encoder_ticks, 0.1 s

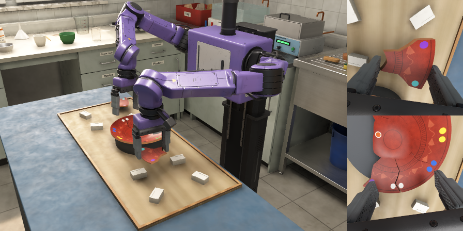R joints 122 21 61 93 93 80 -65, 524 -38 128, 12 7 -99, 96 24 13, 94. L joints 104 40 77 71 -41 -109 -34, 607 258 126, -1 -3 -100, 99 -17 -1, 79. Torso joints 721. Base. Camera 1079 984 672, -54 -71 -44, -80 60 1
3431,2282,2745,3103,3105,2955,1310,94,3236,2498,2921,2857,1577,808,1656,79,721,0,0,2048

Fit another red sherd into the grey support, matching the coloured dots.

3486,2415,2697,3226,3094,2988,1372,94,3228,2498,2949,2940,1596,789,1503,73,721,0,0,2048
